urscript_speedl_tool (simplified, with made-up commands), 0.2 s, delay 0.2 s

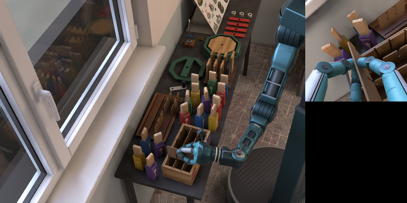R -4 1373 968, -79 46 41, 58 78 23, 1, tips 0 -9 150, 10 6 152, -5 3 151. Base. Camera 1527, -7 73 68, 100 9 0

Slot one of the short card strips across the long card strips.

speedl(in_tool([-0.011, 0.019, 0.011, 0.00, 0.00, 0.00]), a=5)
rq_move(255)
set_thumb([0.000, 0.000, 0.000])
set_index([0.000, 0.000, 0.000])
set_middle([0.000, 0.000, 0.000])
set_base([0.000, 0.000, 0.00])
